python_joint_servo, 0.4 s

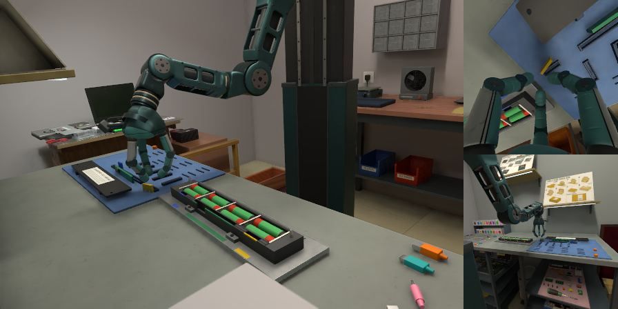R joints 21 17 91 20 -73 150, 516 -125 909, 0 1 -100, -99 -17 0, 27, tips 0 -22 152, 19 11 152, -19 11 152. Torso joints 778. Base. Camera 943 507 1161, -72 -63 -29, -64 77 -8
arm.servo_j([0.362, 0.290, 1.585, 0.354, -1.268, 2.611])
arm.gripper.move(0.027)
arm.move_thumb(0.000, -0.022, 0.152)
arm.move_index(0.019, 0.011, 0.152)
arm.move_middle(-0.019, 0.011, 0.152)
torso.move(0.778)
base.move(0.000, 0.000, 0.000)

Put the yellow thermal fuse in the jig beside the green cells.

arm.servo_j([0.396, 0.299, 1.528, 0.345, -1.216, 2.597])
